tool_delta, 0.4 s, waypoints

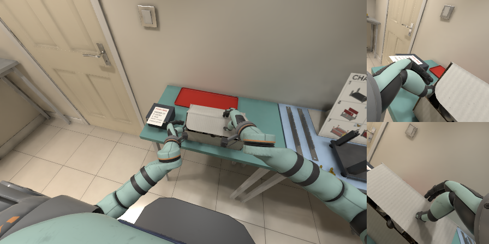R 164 450 364, -18 87 46, 9 -45 89, 39, tips 12 12 105, 17 64 105, 3 64 105. L -6 507 400, 64 36 68, 73 0 -68, 9, tips 11 -24 104, 15 -46 105, 4 -46 103. Base. Head 16 49. Camera 615, -1 78 63, 100 1 0

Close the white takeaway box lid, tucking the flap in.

R490497512477507497497t498503499i500500500m500500500 L489487461503494519521t502506500i502486501m500486502 B500500500
